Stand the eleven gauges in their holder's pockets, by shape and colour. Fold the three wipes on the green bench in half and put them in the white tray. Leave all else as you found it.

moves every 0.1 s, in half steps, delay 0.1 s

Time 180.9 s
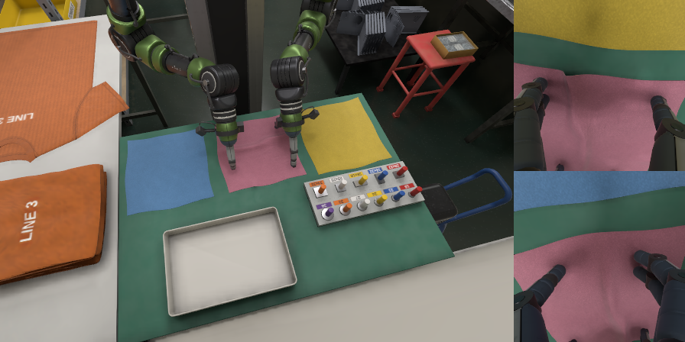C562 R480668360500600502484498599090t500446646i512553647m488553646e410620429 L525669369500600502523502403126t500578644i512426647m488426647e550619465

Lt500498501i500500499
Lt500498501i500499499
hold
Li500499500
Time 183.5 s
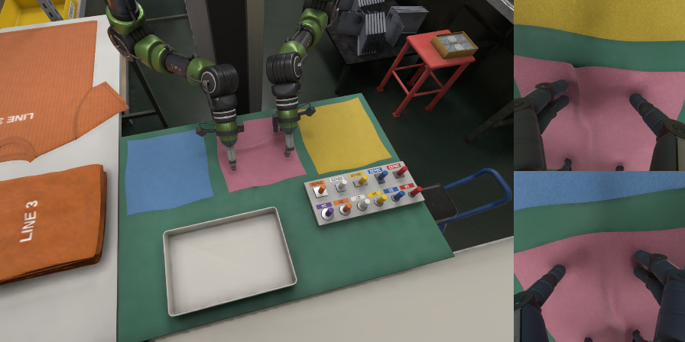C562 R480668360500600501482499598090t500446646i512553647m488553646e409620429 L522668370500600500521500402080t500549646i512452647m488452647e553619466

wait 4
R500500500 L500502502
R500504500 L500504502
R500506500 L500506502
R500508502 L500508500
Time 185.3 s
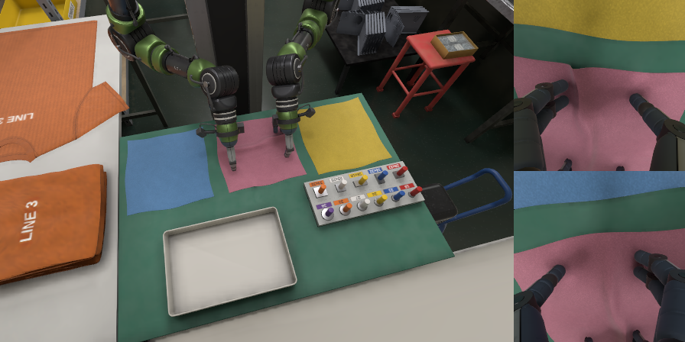C562 R480669360500600501482499598088t500447645i512552646m488552646e409620429 L522669370500600500521501402077t500547645i512454646m488453646e552619466

Rt500501500i500499500m500498500 L500506500t500501500i500512500m500512500
R498506500t500511500i500491500m500491500 Li500512500m500499500
Rt500522498i500483499m500484499 Li500512500m500497500
R498506500t500528496i500478498m500479498 Lt500494500i500504500m500504500
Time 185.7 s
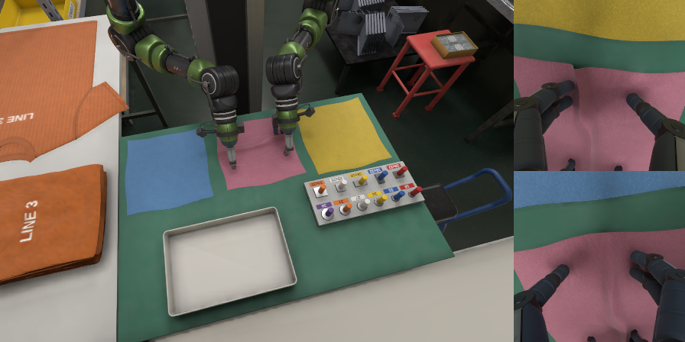C562 R480669360500600501482499598077t500453645i512547646m488547646e409620429 L522669371500600501521501402070t500545645i512460646m488457647e553619466

Rt500526495i500478497m500478497 Lt500483498i500511499m500512499
Rt500521494i500478496m500478496 L500506498t500474495i500518497m500520497
Rt500514496i500481497m500481497 Lt500474494i500522496m500521497
R500504498t500506500i500489499m500488499 Lt500480495i500524496m500519497
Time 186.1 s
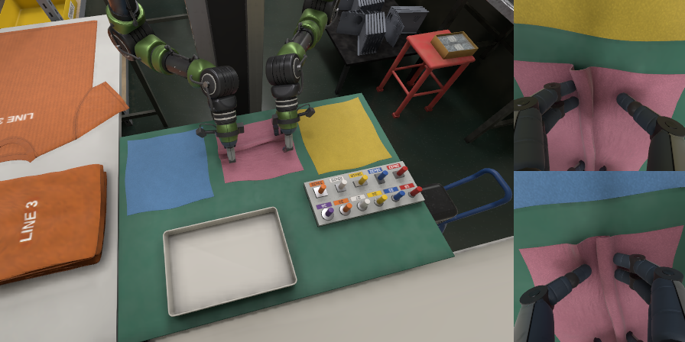C562 R480670360500600501482499598017t500486639i512519643m488520643e409620429 L522670371500600501522501402034t500523642i512471645m488473644e553619466

R500504500t500500503i500496501m500496501 Lt500486497i500519497m500514498
Rt500497504i500499502m500499502 L500504500t500495500i500510499m500508499
R500506500t500497503i500500502m500500502 L500504500t500501503i500503501m500503501
Rt500497502i500501502 L500504500t500504504i500500502m500499502
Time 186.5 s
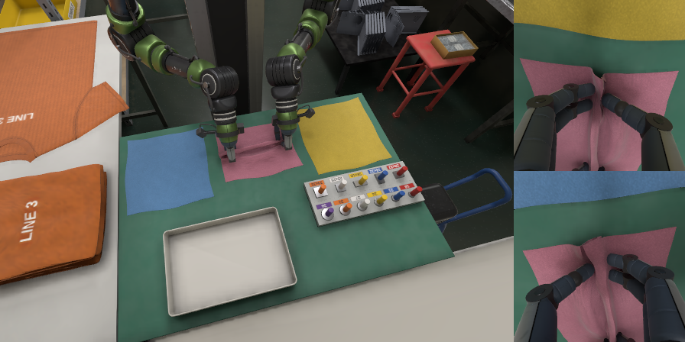C562 R480670360500600501482499598016t500484643i512517644m488517644e409620429 L522670370500600500521500402009t500512640i512486643m488485643e553619466

L500506500t500505503i500498502m500498502
Rt500497501 Lt500504502i500498502
Lt500505502i500498502m500497502
Rt500496502m500502502 Li500497502
R500506500i500502502 Lm500496502
Lt500505502i500497502
Rt500497501m500501501
Li500496502
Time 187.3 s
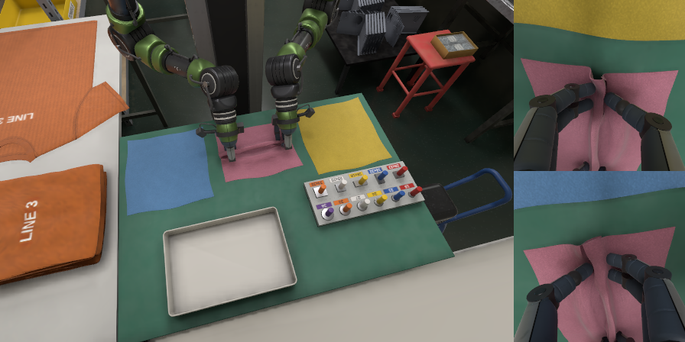C562 R480669360500600501482499598017t500483644i512517645m488517645e409620429 L522670371500600500521500402012t500515643i512487644m488485644e553619466

Ri500502501 Lt500505502m500496502
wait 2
Rt500501500i500499500m500499500 L500508500t500502501i500499501m500498501
R500506498t500508497i500494498m500493498 L500506500t500495499i500504500m500504500
R500504498t500516493i500488496m500487496 L500504500500500500500t500487495i500510497m500510497
Rt500519491i500484494m500484494 Lt500483492i500514495m500513495
Lt500486493i500514495m500513495
Rt500511495i500489496m500488496 L502502498t500490495i500513495m500510496
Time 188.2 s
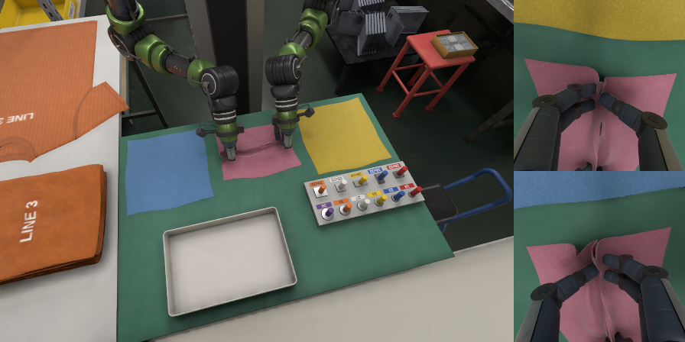C562 R480670360500600501482499598000t500493640i512509643m488510643e409620429 L522670371500600500521500402000t500506640i512490644m488491643e553619466

Lt500490496
hold
Rt500512495 Li500513495m500510496
Ri500490496m500487495
Li500514495
Rt500511495i500492497m500489496 Lt500491496i500512496m500509497
Rt500494502i500508502m500505501 Lt500508503i500495502m500492502
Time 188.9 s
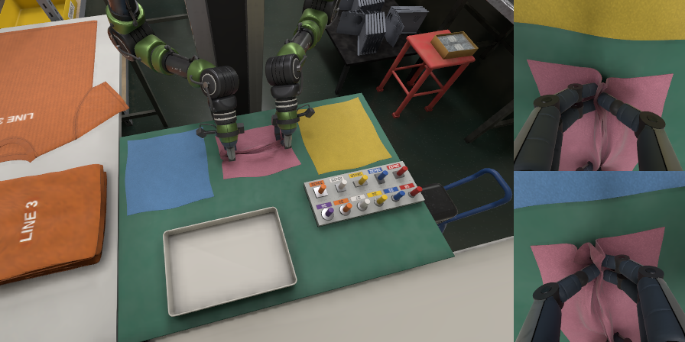C562 R480670360500600501482499598000t500493641i512508644m488510644e409620429 L522670370500600500521500402000t500506640i512490644m488492644e553619466

Rt500466506i500531505m500531504 Lt500535507i500470505m500470505
Rt500455505i500541504m500544503 Lt500546506i500455503m500460504
Rt500455502i500548500m500545501 Lt500540502i500453501m500459502
Rt500458496i500543496m500540496 Lt500537497i500456496m500457496
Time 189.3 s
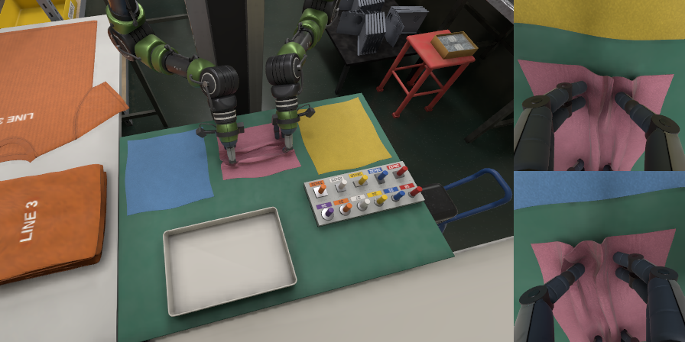C562 R480669360500600500482500598066t500457647i512538648m488542648e409620429 L522669370500600499521499402064t500545647i512464648m488465648e553619466

Rt500469493i500535494m500531494 Lt500519497i500463494m500462494
Rt500479494i500526494m500523494 Lt500506499i500471494m500467493
Rt500486496i500510498m500501500 Li500494499m500478494
R500502502t500496499i500492502m500490503 Lt500498500i500510502m500506501
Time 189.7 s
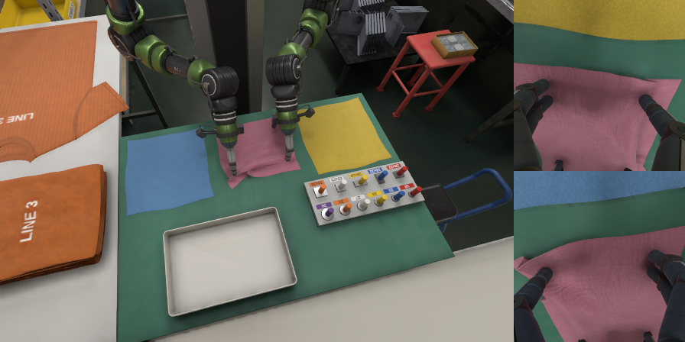C562 R480670360500600501482499598126t500426641i512572642m488571643e409620429 L522670370500600499521499402118t500562645i512428643m488426642e553619466

R502504500t500512504i500486504m500487504 Lt500496500i500515503m500516504
R502506500i500492503m500493502 Li500511503m500517505
Rt500520505i500488503m500486503 Lt500494501i500508502m500509503
R500508500t500526504i500480503m500479503 Lt500488502i500512503m500510503
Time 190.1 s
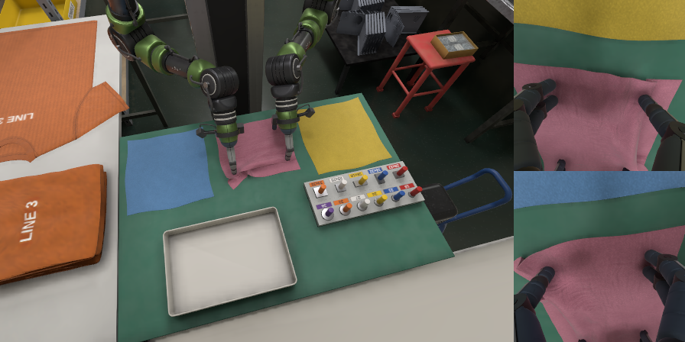C562 R480670360500600501482499598113t500434644i512565645m488564645e409620429 L522669371500600500521500402105t500560644i512438645m488439646e553619466

Rt500531503i500475503m500475503 Lt500485502i500513502m500512502
Rt500525501m500477502 Lt500489501i500511501m500510501
R498510500t500516499i500484500m500483500 Li500508501m500507501
Rt500508499m500488499 Lt500495500m500505500
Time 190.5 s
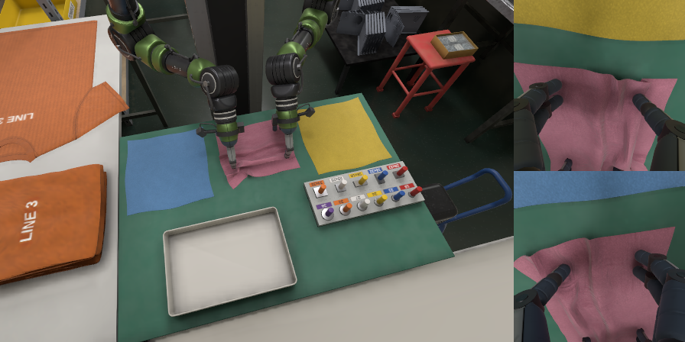C562 R480669360500600501482499598080t500454647i512553647m488551647e409620429 L522669370500600500521500402092t500553646i512445646m488445647e553619466

R498508498m500490499 Lt500497500m500504500
Ri500491500m500491500 Lt500498500i500504500m500503500
Rt500502500
Rt500501500m500495500
Ri500494500m500496500 Lt500498500
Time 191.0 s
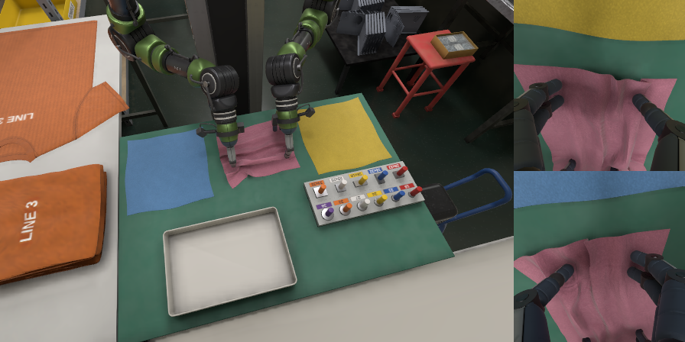C562 R480669360500600501482499598072t500457645i512547646m488544646e409620429 L522669371500600500521500402091t500553645i512445646m488446646e553619466

Rt500499500
Ri500495500m500497500 Lt500499500
hold
Ri500496500
R498506498 Lt500497501i500505501m500503501
R498502498t500499500m500498500 L500502500t500496501
R498496498i500497500m500499500 L500498500t500495501
R498490498t500498500m500500501 L500490500t500494500i500506500m500505500
R500482498m500500501 L500484500t500493500i500506500m500505500
R500476500t500499500m500501500 L500478500t500503500i500499500m500500499
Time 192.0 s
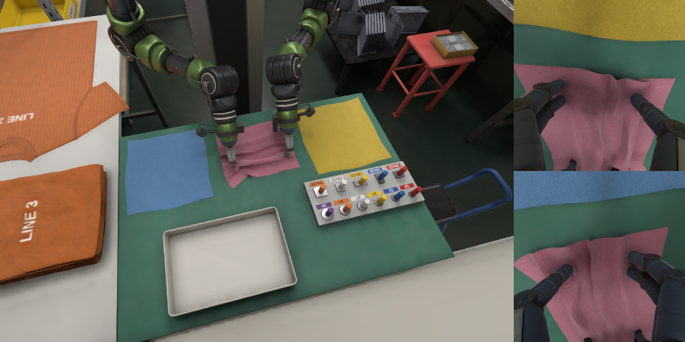C562 R480669360500600501482499598072t500455645i512545646m488544647e409620429 L522669370500600500521500402083t500549646i512450647m488449647e553619466

R500476502m500500499 L500476500t500505500i500498500
R500484502 Lm500498500
L500490502i500499500
hold
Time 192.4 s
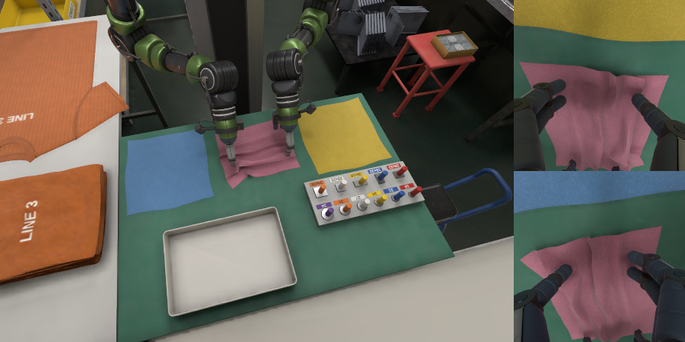C562 R480665360500600501482499598072t500455645i512544646m488544646e409620429 L522665370500600500521500402087t500552646i512449647m488448647e553619466

hold
hold
Rt500508500i500492500m500492500 Lt500493500i500507500m500507500
R500498500t500512500i500488500m500488500 L500498500t500488500i500512500m500512500
R500496500t500512500i500488500m500488500 Lt500488500i500512500m500512500
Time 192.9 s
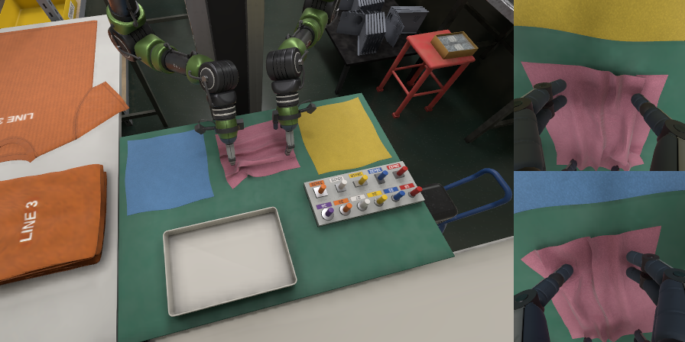C562 R480665360500600501482499598060t500461645i512538646m488538646e410620429 L522665370500600500521500402076t500547646i512454647m488454647e553619466

R502494500500498500500i500493500 L498496498500498500500t500488500i500512500m500512500
R502494498t500506499i500495500m500495500 L498494498t500488500i500512500m500512500
R502494498t500503500 L498492498t500489500i500512500m500512500
R502494498500498500500t500505499i500496499m500496499 L498492498500498500500t500494499i500505499m500505499
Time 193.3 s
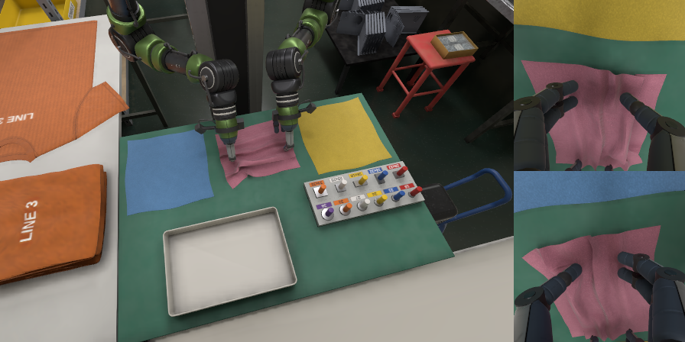C562 R480664360500600501482499598045t500469645i512531646m488531646e410620429 L522664370500600500522500402051t500534646i512466647m488466647e552619465

R502494498t500513497i500489498m500490498 L498494498t500497500i500503500m500503500
R502492498500498500500t500502500i500498500m500498500 L498494498t500495499i500504499m500504499
R502492498t500508498i500494499m500494499 L498494498500498500500t500488497i500510498m500509498
R502492498500498500500t500494502i500503501m500503501 L498494498t500498500i500502500m500502500
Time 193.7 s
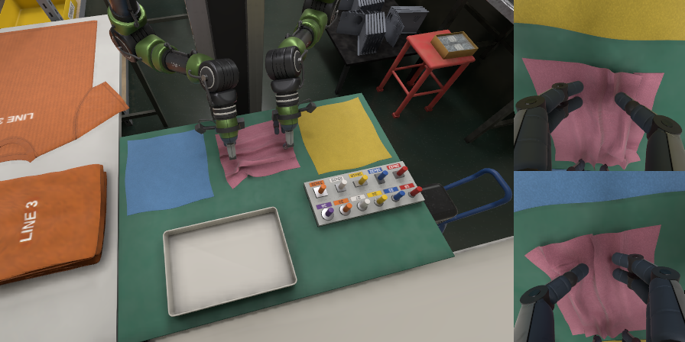C562 R481663359500600501481499598031t500477644i512525646m488525645e411620429 L521663369500600500523500403035t500525644i512474646m488474646e552619465

R502494498 L498494498t500503501i500498501
R502494498500498500500 L498494498500498500500
R502494498m500502501 L498494498
L498494498
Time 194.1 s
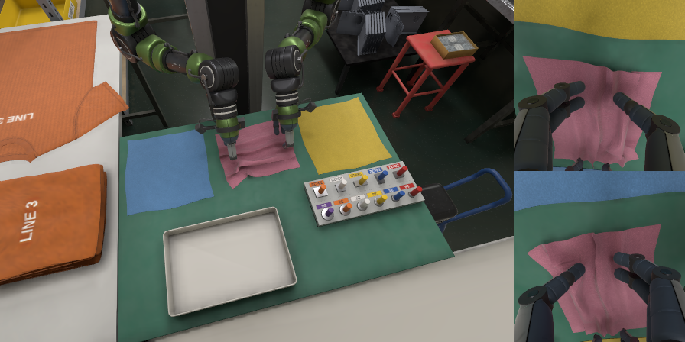C562 R481662359500600501480499598038t500472645i512527646m488527646e411621428 L521662369500600500524500403038t500528645i512473647m488473646e552620464

R500496500500498500500
hold
R500498500 L500498500
hold
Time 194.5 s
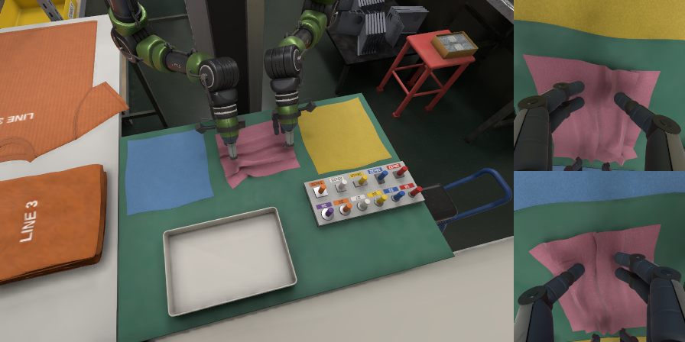C562 R481662359500600501479499598039t500472646i512527646m488528647e411621428 L521662369500600500524500403038t500528645i512473647m488473646e552620463

hold
R500500500t500505500i500496500m500495500 L500500500t500498500i500502500m500501500
R500502498 L498502500t500492498i500507499m500506499
R500506496i500496500m500495500 L498506498502498500500t500498500i500502500m500501500
R498508496t500503499m500497499 L496508496t500492498i500507498m500507499
R498510494t500507498i500495499m500494499 L496510494t500502501i500499500m500499501
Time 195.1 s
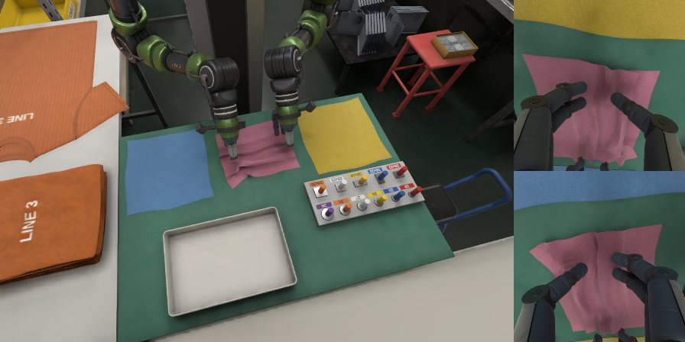C562 R481662358500600501479499598030t500476645i512523646m488523647e412621428 L521662368500600501525501403031t500524645i512476646m488476646e551620463

R498512494t500502500i500499500m500499500 L496512496t500502501i500499501m500500501
R500514496498498500500t500504499i500497499m500497499 L496514496i500498501
R500514498t500497501i500501501m500502501 L498514498
R500514500 L498514500500498500500
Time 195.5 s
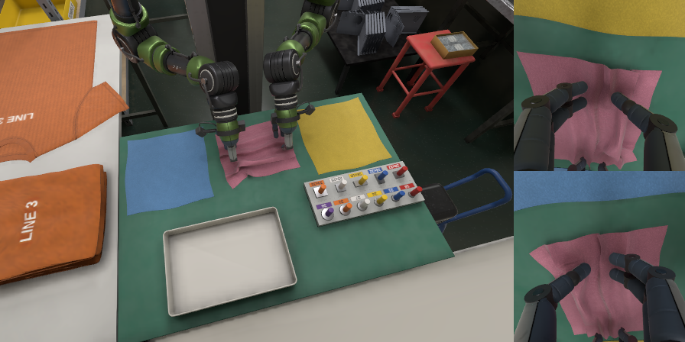C562 R481664357500600501478499598022t500481644i512520646m488520646e412621428 L520664367500600501525501403031t500525645i512476647m488476647e551620462

R500514500 L498514500
R500516500m500501500 L498514500
R500514500 L500514502
R498512500 L500512502
